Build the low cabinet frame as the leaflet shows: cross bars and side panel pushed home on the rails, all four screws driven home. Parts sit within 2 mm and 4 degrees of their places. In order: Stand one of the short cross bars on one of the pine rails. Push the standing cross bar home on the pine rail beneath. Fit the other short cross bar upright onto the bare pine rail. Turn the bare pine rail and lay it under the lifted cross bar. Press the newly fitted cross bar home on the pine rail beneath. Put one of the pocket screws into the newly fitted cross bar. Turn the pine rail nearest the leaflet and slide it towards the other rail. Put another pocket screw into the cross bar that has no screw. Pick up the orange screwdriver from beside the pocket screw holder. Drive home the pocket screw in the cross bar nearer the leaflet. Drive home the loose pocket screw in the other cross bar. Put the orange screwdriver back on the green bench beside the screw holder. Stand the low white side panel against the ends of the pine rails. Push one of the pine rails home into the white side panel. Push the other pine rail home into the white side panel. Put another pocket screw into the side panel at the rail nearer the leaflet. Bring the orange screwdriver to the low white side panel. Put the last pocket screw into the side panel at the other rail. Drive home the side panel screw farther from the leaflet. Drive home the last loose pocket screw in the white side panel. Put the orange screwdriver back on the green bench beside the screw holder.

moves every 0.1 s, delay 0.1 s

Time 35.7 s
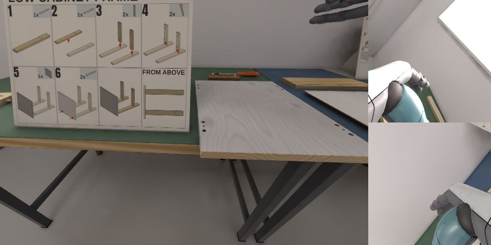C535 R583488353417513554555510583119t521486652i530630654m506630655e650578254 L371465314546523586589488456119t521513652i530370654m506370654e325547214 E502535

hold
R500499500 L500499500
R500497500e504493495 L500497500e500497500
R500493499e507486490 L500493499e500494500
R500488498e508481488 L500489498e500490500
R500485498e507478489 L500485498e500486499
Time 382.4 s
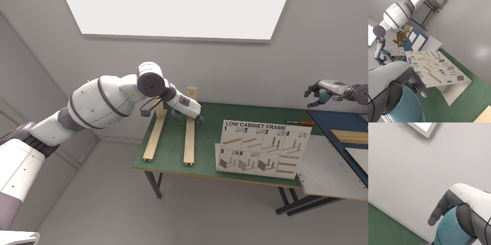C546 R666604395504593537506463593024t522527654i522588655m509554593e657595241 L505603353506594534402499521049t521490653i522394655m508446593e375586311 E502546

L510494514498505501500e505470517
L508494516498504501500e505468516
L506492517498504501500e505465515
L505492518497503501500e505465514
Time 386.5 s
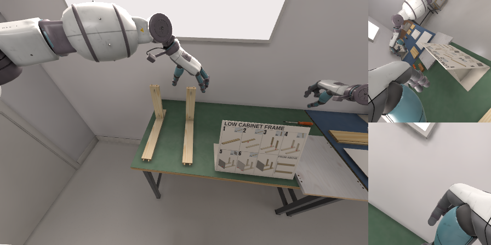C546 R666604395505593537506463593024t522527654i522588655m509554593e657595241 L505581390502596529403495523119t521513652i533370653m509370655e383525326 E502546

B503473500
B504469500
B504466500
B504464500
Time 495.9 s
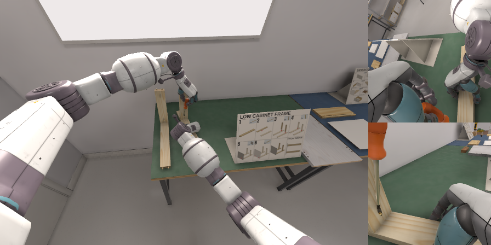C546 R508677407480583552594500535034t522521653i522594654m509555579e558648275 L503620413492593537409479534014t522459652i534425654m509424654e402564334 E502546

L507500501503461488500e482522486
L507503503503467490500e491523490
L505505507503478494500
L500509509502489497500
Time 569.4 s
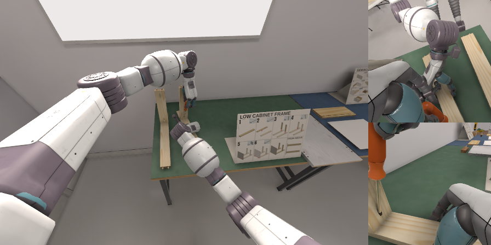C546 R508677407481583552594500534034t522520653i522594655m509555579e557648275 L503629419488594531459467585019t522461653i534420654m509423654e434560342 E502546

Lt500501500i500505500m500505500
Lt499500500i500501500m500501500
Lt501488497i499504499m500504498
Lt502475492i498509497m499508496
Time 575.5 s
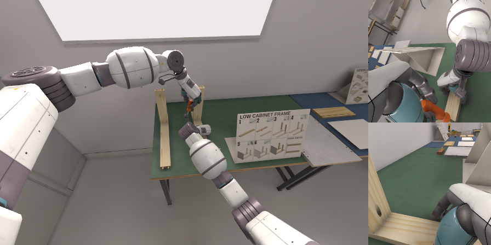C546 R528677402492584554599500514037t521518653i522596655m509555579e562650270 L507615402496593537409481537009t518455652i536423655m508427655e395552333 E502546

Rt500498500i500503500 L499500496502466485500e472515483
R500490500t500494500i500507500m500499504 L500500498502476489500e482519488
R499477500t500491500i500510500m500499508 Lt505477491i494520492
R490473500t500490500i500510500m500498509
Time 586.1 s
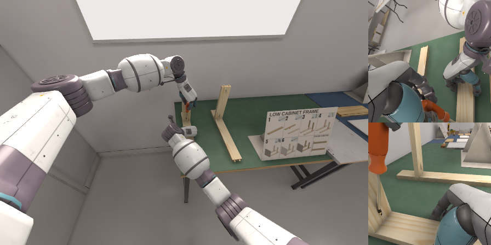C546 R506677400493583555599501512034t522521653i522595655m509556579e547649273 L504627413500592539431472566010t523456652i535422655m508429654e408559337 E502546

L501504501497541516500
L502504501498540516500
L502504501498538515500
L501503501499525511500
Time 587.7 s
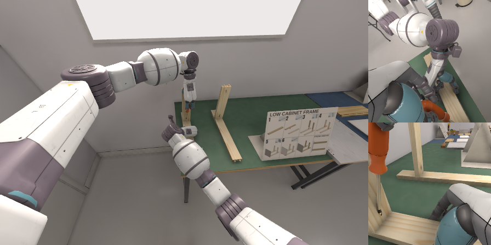C546 R506677400493583555599501512034t522521653i522594655m509556579e547649273 L505627413501593536480465592012t522457653i536421655m508428654e426554342 E502546

Li499500499
Lt500503500i499498500m500497500
Lt499507500i499496499m501492500
Lt499507501i498497500m501490501
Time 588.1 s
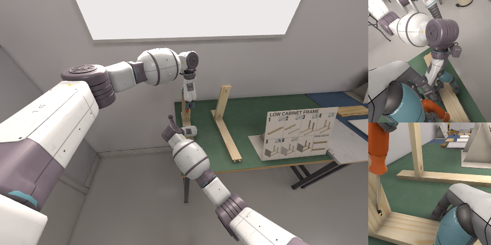C546 R506677400493583555599501512034t521521653i522594655m509556579e547649273 L505627413501594535480466592015t523458652i536418655m508427654e426554342 E502546

Li498498500
Li499500501m501498501
L499501499500499501500i499502500
L499500498499499503500i500503500m500501500
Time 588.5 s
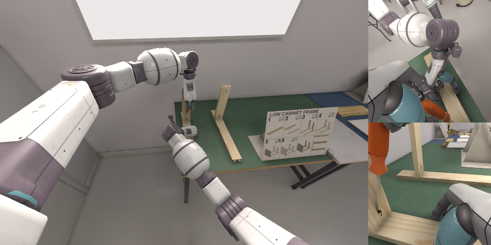C546 R506677400493583555599501512034t521521653i522594655m509556579e547649273 L505627413501594535480466592028t522465653i534415655m509417655e426554342 E502546

L499500497498499504500
L499500497498499504500t500499500i500502500m500503500
Lt500496500i500505500m500506500
Li500505500
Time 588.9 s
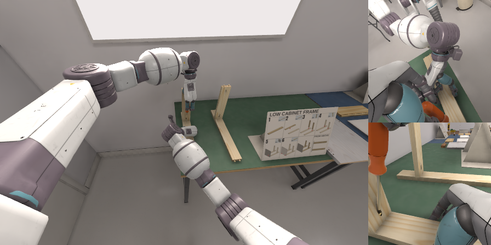C546 R506677400493583555599501512034t521521653i522594655m509556579e547649273 L504627412497594534480466592027t522465653i534418655m509419655e428554342 E502546

L500500500t500496500i500506500m500506500
Lt500496500i500506500m500506500
Lt500501500i500501500m500506500
Lt500494498i499503498m500503498
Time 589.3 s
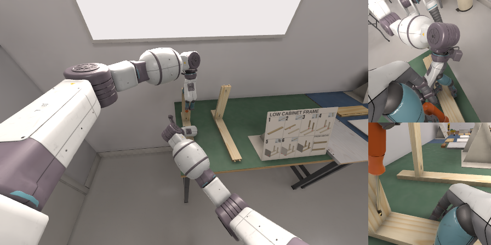C546 R506677400493583555599501512034t521521653i522594655m509556579e547649273 L504627412496594534480466592018t522462654i534423655m509426655e428554342 E502546

Lt501482494i498508497m499506496
Lt503472490i498513495m499509494
Lt502479493i498511497m499507496
Li498512496
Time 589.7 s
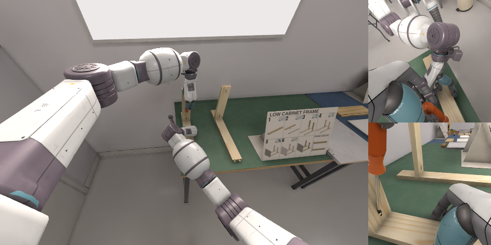C546 R506677400493583555599501512034t522521653i522594655m509556579e547649273 L504627412496594533480466592014t521460652i534423654m508429653e428554342 E502546

Lt503480494
Li498513496
Lt503479493m500507497
Lt503479493i497514496
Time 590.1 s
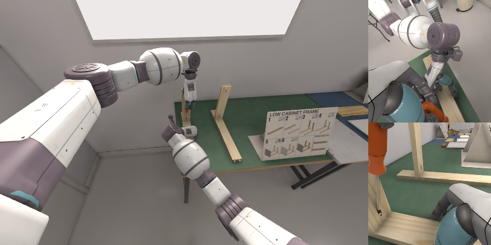C546 R506677400493583555599501512034t522521653i522594655m509556579e547649273 L504627412496594533480467592013t521459652i534423655m508429653e428554342 E502546

hold
L500501500500502501500
L500503501499505502500t503478492i497515495
L500504502499514505500t503477492
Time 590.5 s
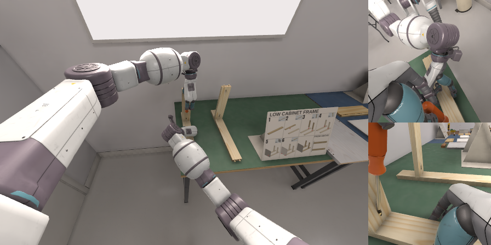C546 R506677400493583555599501512034t522521653i522594655m509556579e547649273 L504627412496594533482467592013t521459652i534422655m508429653e429554343 E502546

L500505502499527510500t503476491i497516494m500508496
L500505501499537514500t503473490i497518494m500509496
L501505502499541515500
L500505502499542515500t503474490
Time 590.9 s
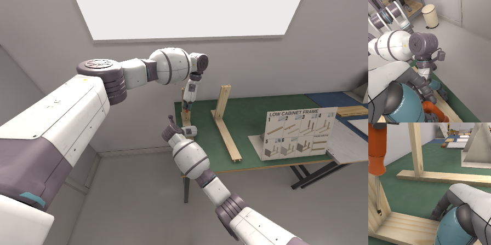C546 R506677400493583555599501512034t522521653i522594655m509556579e547649274 L504627412496594533522469592012t522458652i534422655m508429653e437551344 E502546

L499505502498542516500
L499505502499542516500e516484501
L501505502499542515500
L500504502499542515500
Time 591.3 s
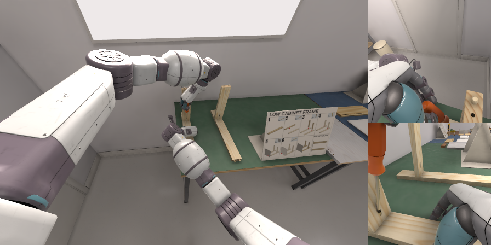C546 R506678400493583555599501512034t522521653i522594655m509556579e547649274 L505627412496594533574481564012t522458652i534422655m508429653e445546345 E502546

L499505502498542515500
L499505502498542515500
L500505502498542515500
L500505502499542514500
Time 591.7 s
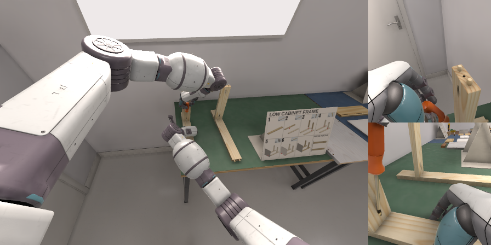C546 R506678400493583555599501512034t522521653i522594655m509556579e547649274 L505627412495594533599501513012t522458652i534422655m508430653e445538345 E502546

L500505502498542514500t501474490i497519493m500508497
L499505501498542514500e479486498
L499506501498542514500e466502498
L498505501498542514500e461502497
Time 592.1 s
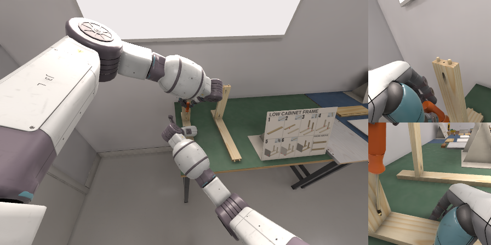C546 R506678400493583555599501512034t522521653i522594655m509556579e546649274 L505627412495594533588520457012t523458652i534422655m508430653e440530344 E502546

L498505501498542514500
L499505501498542513500t502473490i497516495m499510495
L500505501498543513500
L499505501497543514500
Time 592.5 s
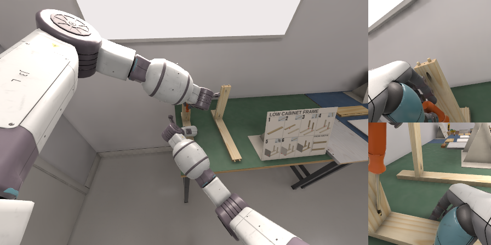C546 R506677400493583555599501512034t522521653i522594655m509556579e547649274 L505627412495594534546532417012t523458652i534422655m508430653e428526342 E502546

L498505500497543514500
L498505500497542513500e458497489
L498505500497542513500e445517488
L497504501498534510500e451524489
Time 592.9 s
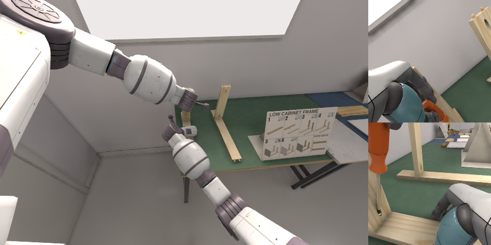C546 R505678400493583555599501512034t522520653i522594655m509556579e546649274 L505628412494594533486532406011t525457652i534421655m507431652e416518339 E502546

L496504502499519505500t498475490i498518494m501508496e471516493
hold
L501504501
hold
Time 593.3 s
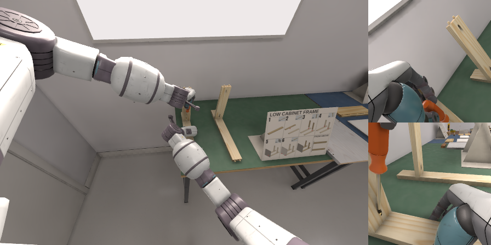C546 R506677400493583555599501512034t522520653i522594655m509556579e547649273 L504627412495594534463530412011t525457652i535422655m508431652e404524336 E502546

L499504500499498499500
L497503500500486494500
L496502498501474490500
L497500497502471489500
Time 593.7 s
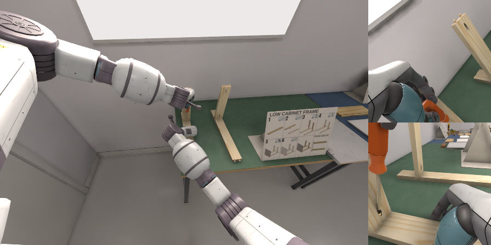C546 R506677400493583555599501512034t522521653i522594655m509556579e547649273 L504627412496594533475531408011t525457652i535422655m509430653e404525336 E502546

L500497498502476491500
L501492497501484495500
L501488495500489497500
Rt504529494 L498485490501486494500
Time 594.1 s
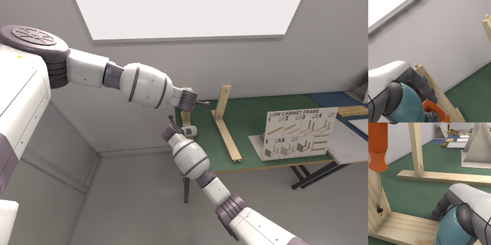C546 R506677400493583555599501512034t521521653i522594655m509556579e547649273 L503625410496594534506534406011t524457652i535422655m509430653e407532337 E502546

L495485485501478488500
L491490483500464481500t498475490e506516503
L490495487499453477500
L490500492497447475500
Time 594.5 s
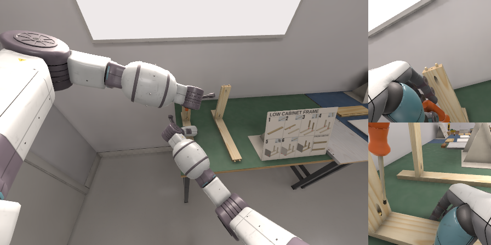C546 R506677400493583555599501512034t522521653i522594655m509556579e547649273 L501620405503594534546529416011t524457652i536422655m509430653e407534338 E502546

L489503496496445474500
L489503499494445474500e516522505
L489503499493446475500e517502505
L491500501491446476500e514487504
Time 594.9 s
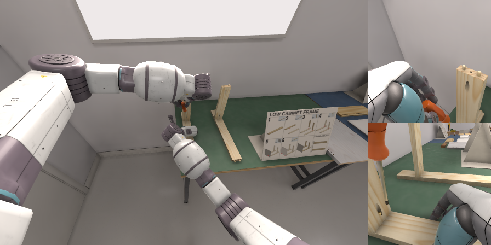C546 R506677400493583555599501512034t522521653i522594655m509556579e547649273 L497620403512593534596498472011t523457652i536422655m509429653e412546339 E502546

L493500500490446475500e507498502
L495500501489447475500e499514499
L494502501488447476500e493525497
L495500503487448477500
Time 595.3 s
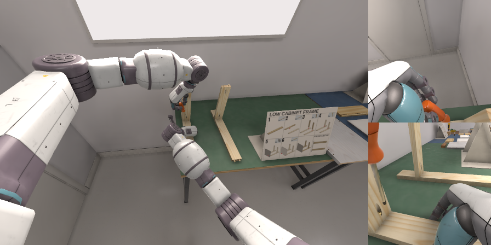C546 R506677400493583555599501512034t522520653i522594655m509556579e546649273 L495620403519592534583466544011t523457652i536422655m509429653e414546340 E502546

L497501503487448477500
L499500502488448478500
L500499502488447479500
L502498502489448480500
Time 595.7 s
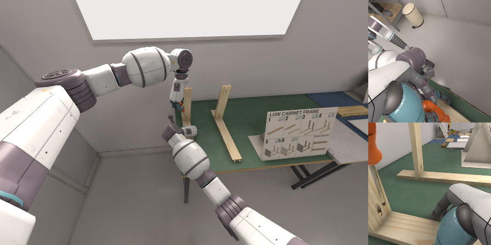C546 R506677400493583555599501512034t522520653i522594655m509556579e547649273 L494620404522591535520461590011t523457652i536422655m509429653e410556338 E502546

L503498502489448481500
L505499502490447482500e469529481
L507499502491447483500e466528479
L508499501493448484500e465523478
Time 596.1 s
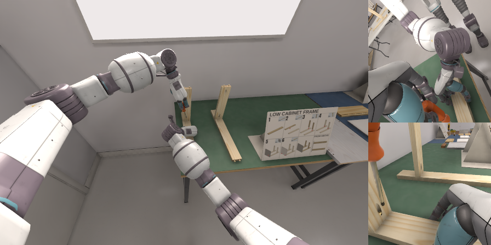C546 R506677400493583555599501512034t522520653i522594655m509556579e547649273 L496620405517592536446478581011t523457652i536422655m509429653e400566333 E502546

L509498500495449485500
Rt502529494 L510497500497453487500
L511497500498457489500
L512500500498460490500e487515487
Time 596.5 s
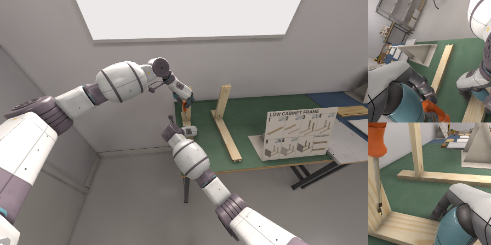C546 R506677400493583555599501512034t522521653i522594655m509556579e547649273 L500619405507592538404495529011t523457652i536422655m509429653e387572325 E502546

L513501503499463492500e497521491
L512505506500470495500
L508507511501482498500
L503510511
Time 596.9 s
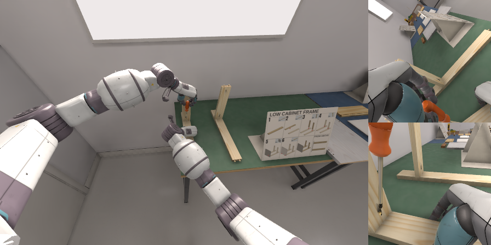C546 R506677400493583555599501512034t522520653i522594655m509556579e547649273 L504620407496593537402503482011t523457652i536422655m509429653e386578322 E502546

L499507507
L499502502
hold
L500500500t500476491i495518494
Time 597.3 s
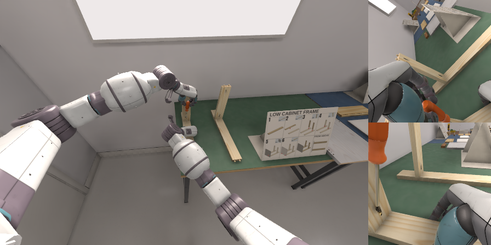C546 R506677400493583555599501512034t522521653i522594655m509556579e547649273 L504623409495593538402503480011t523457652i536422655m509429653e388579322 E502546

hold
L500499501499500500500
L501497502496500500500
L501498504496500500500
